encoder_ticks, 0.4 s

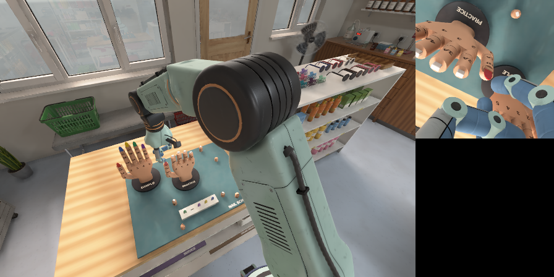R joints -16 23 88 -5 60 -72, 507 136 221, 3 -3 -100, 0 100 -3, 25, tips 0 28 101, 14 8 147, -14 8 146. Torso joints 276. Base. Camera 47 173 712, 66 -32 -68, -44 -90 0
1865,2311,3050,1994,2736,1232,25,0,28,101,14,8,147,-14,8,146,276,0,0,2048

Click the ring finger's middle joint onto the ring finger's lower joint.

1859,2290,3058,1993,2749,1242,30,0,-22,144,25,14,146,-24,14,146,276,0,0,2048
